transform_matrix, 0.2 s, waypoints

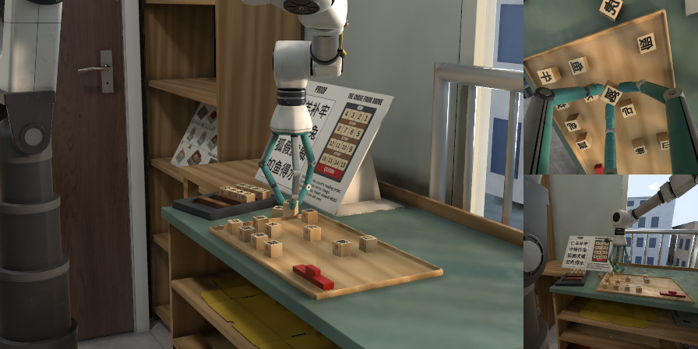R 503 -157 852, 0 0 -100, 61 -79 0, 25, tips 0 -17 199, 17 9 199, -18 9 199. Base. Camera -399 -1488 1267, 52 83 -22, 85 -53 0
matrix: 0.794 0.608 -0.002 0.503 0.608 -0.794 0.001 -0.157 -0.001 -0.002 -1.000 0.852; gripper: 0.025; thumb: 0.000 -0.017 0.199; index: 0.017 0.009 0.199; middle: -0.018 0.009 0.199
base: 0.000 0.000 0.000

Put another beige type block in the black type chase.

matrix: 0.991 0.132 -0.009 0.499 0.132 -0.991 -0.003 -0.114 -0.009 0.002 -1.000 0.858; gripper: 0.011; thumb: 0.000 -0.016 0.199; index: 0.012 0.007 0.198; middle: -0.013 0.007 0.198
